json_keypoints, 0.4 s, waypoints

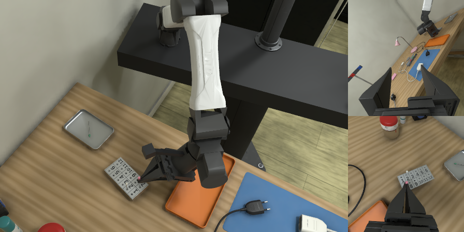R 526 -224 852, 35 -52 -78, -83 -55 -1, 1. L 287 332 1020, 77 -64 -9, -55 -57 -62, 75. Camera 842 -110 1624, -55 -10 -83, -28 96 7
{"right": {"points": [484.5, -161.3, 945.2, 535.0, -218.1, 851.8, 517.6, -229.6, 851.7]}, "left": {"points": [195.2, 408.1, 1031.0, 261.1, 304.9, 990.3, 313.0, 358.6, 1049.0]}}

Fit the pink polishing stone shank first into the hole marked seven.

{"right": {"points": [485.4, -160.8, 944.3, 536.9, -218.2, 851.8, 520.2, -229.2, 851.5]}, "left": {"points": [195.2, 408.2, 1031.1, 261.2, 305.1, 990.3, 313.1, 358.8, 1049.1]}}
